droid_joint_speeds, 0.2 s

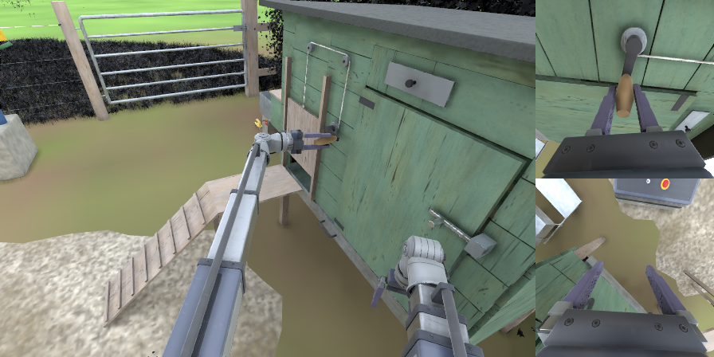R joints -4 30 30 0 -90 2, 509 -140 783, 0 0 -100, -4 100 0, 80. L joints 14 203 191 88 -74 -169, 939 161 1012, 50 -87 -4, 18 6 98, 31. Torso joints 532. Camera 41 33 1497, 74 30 -60, 38 -93 0

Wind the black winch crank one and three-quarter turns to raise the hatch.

[0.00, 0.002, 0.002, 0.00, 0.00, 0.00, 0.00, 0.00, 0.007, 0.007, -0.17, -0.04, 0.03, 0.26, -0.006]
